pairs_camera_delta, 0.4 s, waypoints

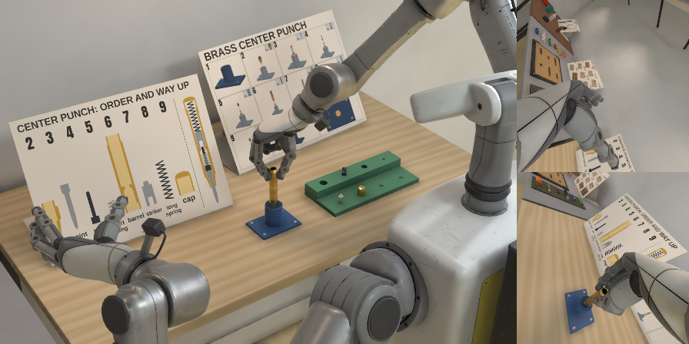R 32 2 1747, 1 85 52, -99 -8 15, 8, tips 17 38 134, 25 62 135, 7 63 135, -11 47 60. L -263 54 1243, -22 -58 78, 97 -23 11, 104, tips 9 10 133, 25 -112 135, 6 -113 135, -11 -113 131. Base. Camera 1072, -1 -84 -54

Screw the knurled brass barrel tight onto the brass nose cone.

R: position x=+0 y=-1 z=+1 rotation rx=+0.5 ry=+5.1 rz=+3.5 grip=-8 thumb thumb_x=-3 thumb_y=+17 thumb_z=-6 index index_x=-2 index_y=-9 index_z=-3 middle middle_x=-1 middle_y=-8 middle_z=-3 ring ring_x=+0 ring_y=+0 ring_z=+0 | L: position x=+1 y=-1 z=+0 rotation rx=+0.0 ry=-0.1 rz=+0.1 | base forward=+0 left=+0 turn_left=+0.0
